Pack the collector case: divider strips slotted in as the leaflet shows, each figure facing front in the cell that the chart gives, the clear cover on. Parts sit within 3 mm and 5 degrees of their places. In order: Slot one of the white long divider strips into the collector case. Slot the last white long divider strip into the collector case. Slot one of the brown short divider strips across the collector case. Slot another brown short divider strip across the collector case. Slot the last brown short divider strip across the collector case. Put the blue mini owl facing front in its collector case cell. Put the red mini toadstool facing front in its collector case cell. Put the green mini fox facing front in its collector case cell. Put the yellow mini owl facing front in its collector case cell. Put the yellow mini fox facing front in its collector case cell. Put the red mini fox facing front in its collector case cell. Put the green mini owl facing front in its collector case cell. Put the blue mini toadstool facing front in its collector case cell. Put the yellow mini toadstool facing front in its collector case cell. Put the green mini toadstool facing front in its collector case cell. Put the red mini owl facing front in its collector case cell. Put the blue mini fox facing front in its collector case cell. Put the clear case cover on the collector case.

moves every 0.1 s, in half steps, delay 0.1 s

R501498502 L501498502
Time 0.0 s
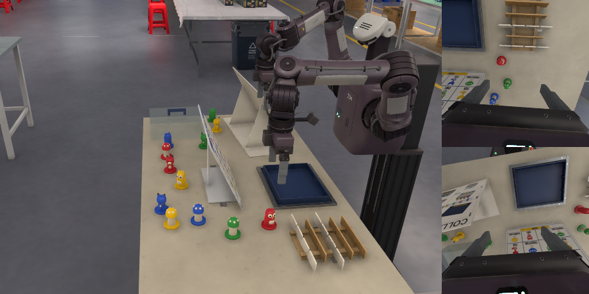C527 R541642614500600500509500400110e606564669 L541650504500600500509500400110e616580516

R501496502 L501496502
R503490503e495492496 L503488503e496492501
R503480503e495480496 L504478501e496480501
R503470503e495470496 L504468501e496470501
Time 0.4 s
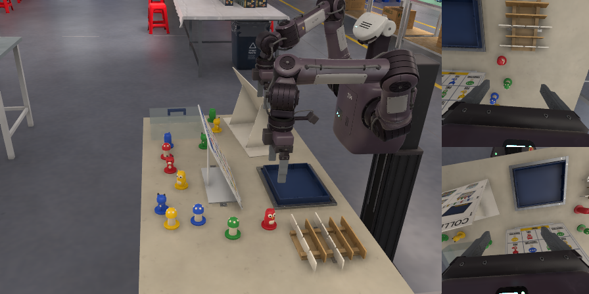C527 R541640614500600500509500400110e606564669 L540649504500600500509500400110e616579517

R503462503e495464496 L503462503e493464502
R501454502e497460495 L501454502e493460504
R501448502e500460494 L501446502e491456508
R501450502e499460496 L501448502e492458506
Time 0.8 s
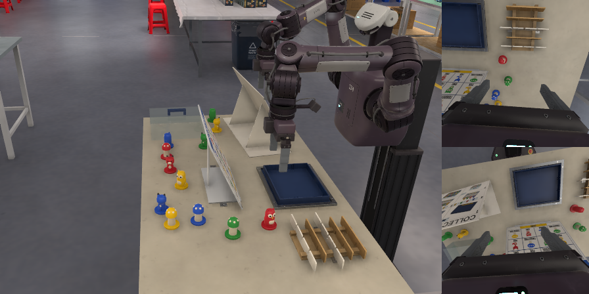C527 R541631614500600500509500400110e607556669 L541639504500600500509500400110e616571517

R503456503e495460496 L503456503e493460502
R504460501e495460496 L503460503e494460500
R502460501e495460496 L501458502e494460500
R501458502e495460496 L501456502e493460502
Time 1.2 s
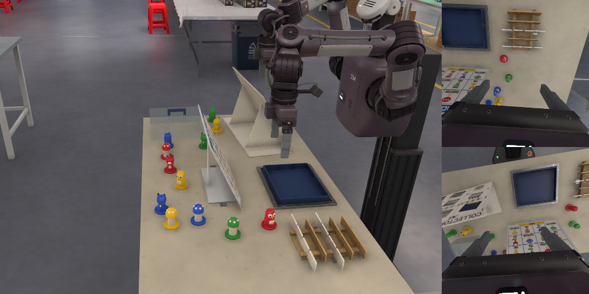C527 R541621614500600500509500400110e607546669 L541629504500600500509500400110e616561517

R501458502e495462496 L503456503e495460503
R503460503e495462496 L503458503e495460503
R503458503e497462497 L503458503e493460502
R503460503e495462496 L503460503e494462500
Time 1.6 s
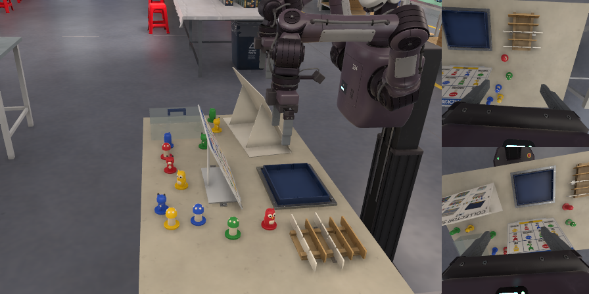C527 R541612614500600500509500400110e607537669 L541620504500600500509500400110e616552517

R501458502e495462496 L501460502e493462502
R501458502e497462495 L501458502e493460502
R501458502e497460495 L503456503e493460502
R503458503e495460496 L503456503e493460502
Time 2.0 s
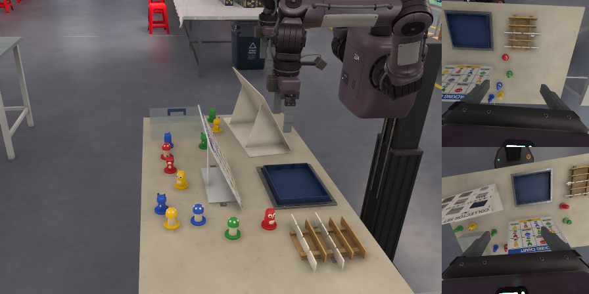C527 R541603614500600500509500400110e607528669 L540611504500600500509500400110e616543517

R503460503e494460498 L503458503e494460500
R503460503e495460496 L503458503e494460500
R503456503e495460496 L501456502e493460502
R503456503e495460496 L501456502e493460502
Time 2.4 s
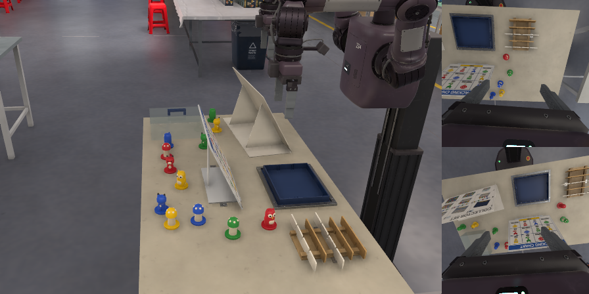C527 R541593614500600500509500400110e607518669 L541602504500600500509500400110e616534517

R501456502e495460496 L503456503e493460502
R501460502e495462496 L503460503e494460500
R503468503e492462498 L503466503e494464498
R503478503e490468497 L503476503e495472496
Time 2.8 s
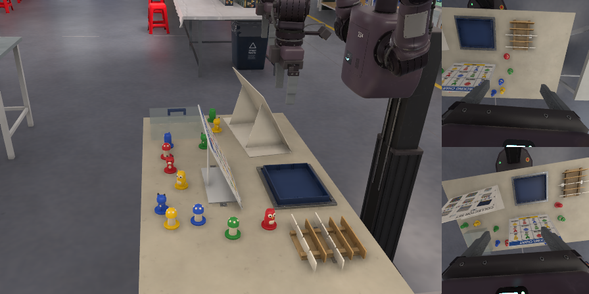C527 R541584614500600500509500400110e607509669 L541593504500600500509500400110e616524517

R501486502e493484496 L503486503e494484498
hold
hold
L501496502
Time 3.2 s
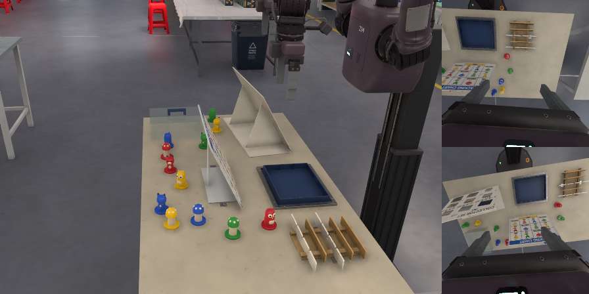C527 R541582613500600500509500400110e606505669 L541591504500600500509500400110e616520516

hold
hold
hold
R503498503 L506496500
L510496495499500502500
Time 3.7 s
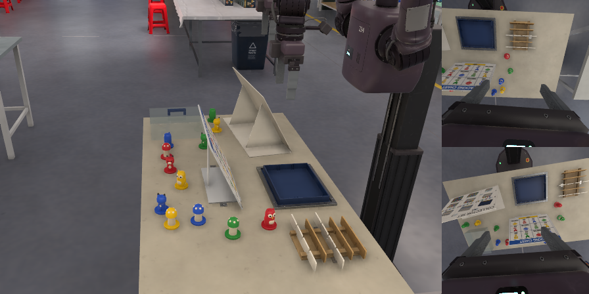C527 R541582614500600500509500400110e606505669 L541591504500600500509500400110e616520516

L514496489501500502500
L518496482503498503500
L522498475
L529500473503498505500
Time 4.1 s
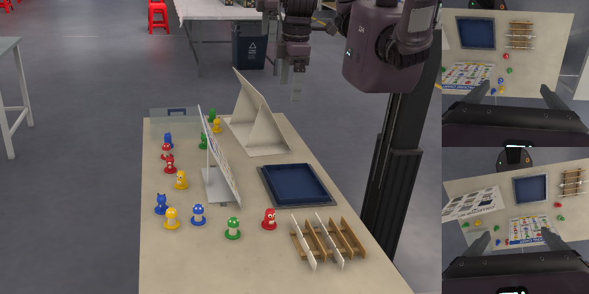C527 R541582614500600500509500400110e606505669 L543590500498600502510502401110e619521514

L532500470505498506500e533506480
L537504467505500506500e532508482
L539508468507500506500e536514477
L541514468508500507500e540520472
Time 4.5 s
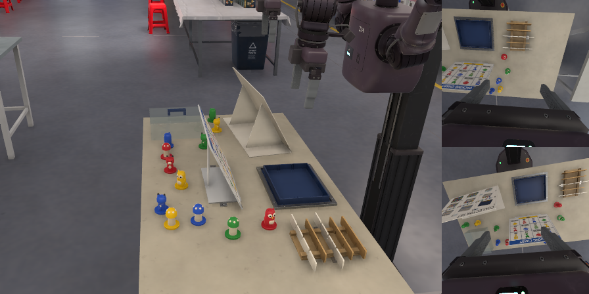C527 R541582614500600500509500400110e606505669 L550591493494600505511506401110e627523510

L544522471508502507500e542524471
L544530478510504507500e544532469
L542536485512506508500e543538469
L537542494514508508500
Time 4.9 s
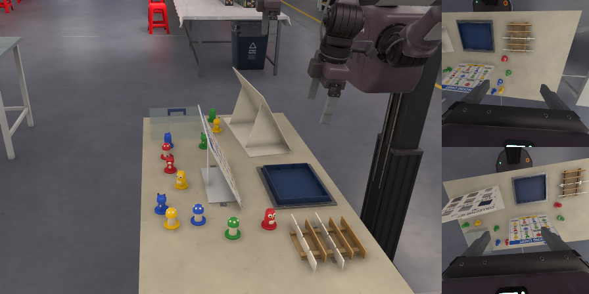C527 R541582613500600500509500400110e606505669 L559597487488598514508515401110e638529503

L532548505516510509500
L524554517517514511500
L516558532519518512500
L507562548519522512500e519570470
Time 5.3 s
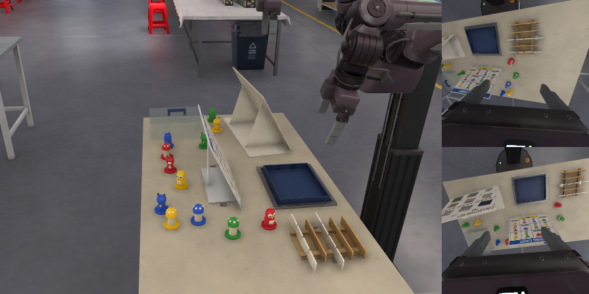C527 R541582613500600500509500400110e606505669 L565609488482594528497528404110e648540495

L498560564519526514500e510574472
L490556578518530516500e502580473
L481550592518534518500e490580476
L475542607517538520500e477578481
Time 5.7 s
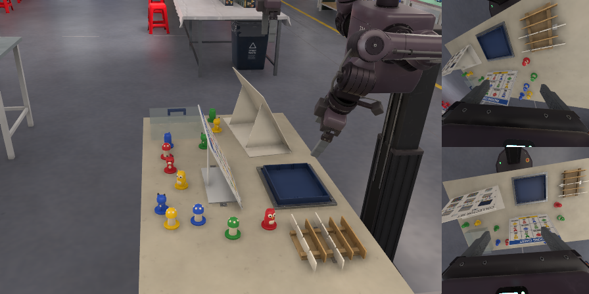C527 R541582613500600500509500400110e606505669 L563623503480587546473540412110e651557489

L473532619515542521500e463578485
L472520629514546523500e453570490
L473510636512548524500e443564496
Re495502494 L480502640509550526500e434556499
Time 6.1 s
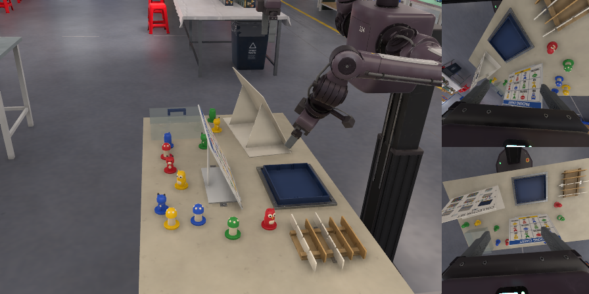C527 R541582614500600500509500400110e606505669 L556630530485578561439541432110e644573486

L485492644507554527500e424540505
L494484642502554528500e416526509
L506482637500554529500e417516513
L517482628497556530500e415508519
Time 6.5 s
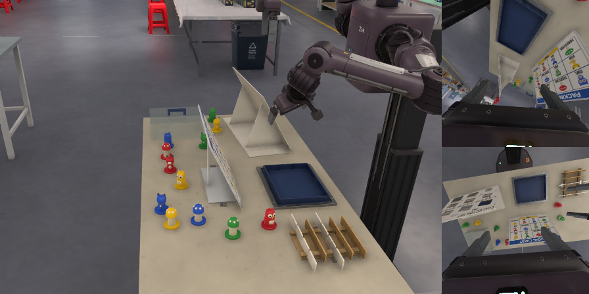C527 R541582614500600500509500400110e606505669 L553628561497573568410527466110e628582487

L526482618493556529500e414494525
L534484606492554529500e419478526
L539490593490554528500e425468530
L543496579486552527500e427462535
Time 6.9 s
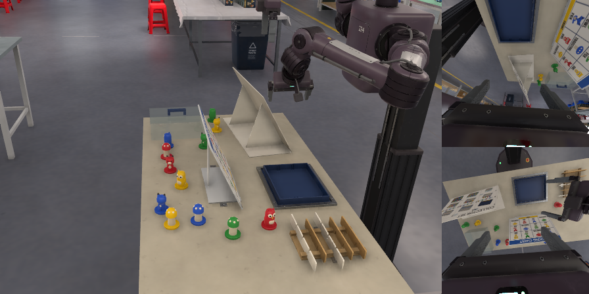C527 R541582614500600500509500400110e606505669 L559625586508578562400505507110e610581492

L546500564484550527500e437456538
L546506549483548524500e445446538
L544510536481546523500e451444540
L539514522479542521500e458442542
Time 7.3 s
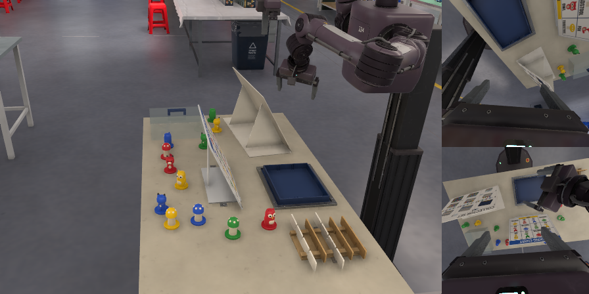C527 R541582614500600500509500400110e606505669 L569626599514587547411490545110e596570500

L536518511480538519500e469442541
L531518501480536519500e476446541
L525518493478532517500e480446540
L520518487479530515500e484448539
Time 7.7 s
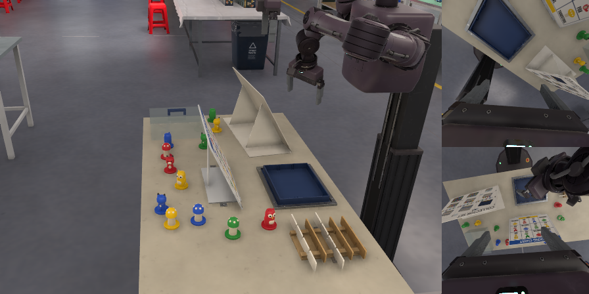C527 R541582614500600500509500400110e606505669 L576630600511595528431487571110e589558509

L517516484480526513500e489452536
L514514481482522511500e496456536
L510512480482520511500e498460529
L506508479485516510500e500466529
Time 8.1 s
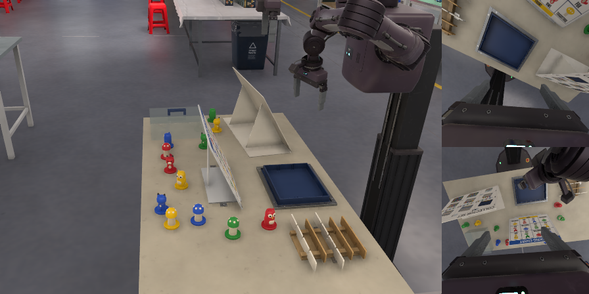C527 R541582614500600500509500400110e606505669 L578634596505599512447493584110e586546517

L506506481488512507500e502472521
L505504485490510505500e501478517
L503504488491508503500e499484512
L502502492493506502500e499490510
